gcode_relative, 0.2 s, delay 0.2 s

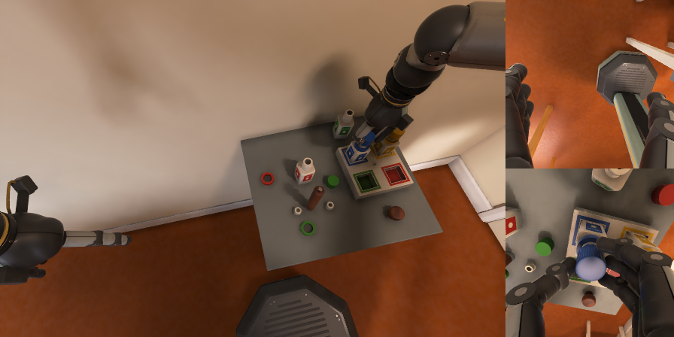R 568 -274 148, 1 0 -100, 33 -94 0, 29, tips 0 -23 145, 23 16 146, 0 24 147, -23 16 145. L 411 380 277, 0 0 -100, 0 -100 0, 126, tips 0 76 145, 23 -74 147, 0 -74 147, -23 -74 147. Base. Camera 295 65 707, 41 -4 -91, -22 -97 -6

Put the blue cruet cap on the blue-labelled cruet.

T1 G91 G1 X0.7 Y-1.2 Z-0.3 A0.2 B0.0 C-24.5 S13.5
